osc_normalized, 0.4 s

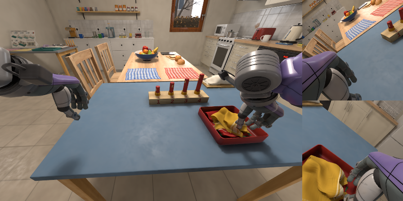R 462 -339 65, 0 0 -100, 7 -100 0, 27, tips 15 27 124, 24 68 125, 6 68 125, -10 40 66. L 473 189 143, 9 0 -100, -100 -1 -9, 25, tips 15 -27 124, 21 -67 125, 4 -67 125, -12 -67 122. Base. Camera 235 -4 337, 82 -4 -57, -5 -100 0

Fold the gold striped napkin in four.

[-0.003, -0.009, -0.048, 0.000, 0.000, 0.000, 0.36, 0.000, 0.000, 0.000, 0.000, 0.000, 0.000, 0.000, 0.000, 0.000, 0.000, 0.000, 0.000, 0.000, 0.000, 0.000, 0.000, 0.000, 0.000, 0.46, 0.000, 0.000, 0.000, 0.000, 0.000, 0.000, 0.000, 0.000, 0.000, 0.000, 0.000, 0.000, 0.000, 0.000, 0.000]
